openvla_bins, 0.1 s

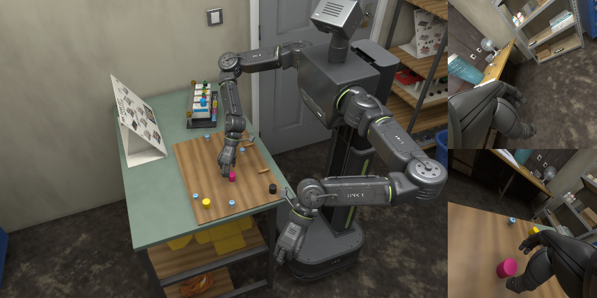R 27 92 1440, 8 72 69, -45 64 -62, 53, tips 12 6 105, 20 72 105, 5 72 105, -8 34 56, -18 33 50. L 175 296 974, 7 72 69, 60 -58 55, 39, tips 13 -13 105, 20 -65 106, 6 -65 105, -9 -34 56, -18 -33 50. Base. Camera 1127, -7 -72 -69

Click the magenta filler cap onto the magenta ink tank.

128 128 128 128 128 129 169 128 128 128 128 128 128 128 128 128 128 128 128 128 128 128 128 128 128 128 128 128 125 128 128 128 128 128 128 128 128 128 128 128 128 128 128 128 128 128 128
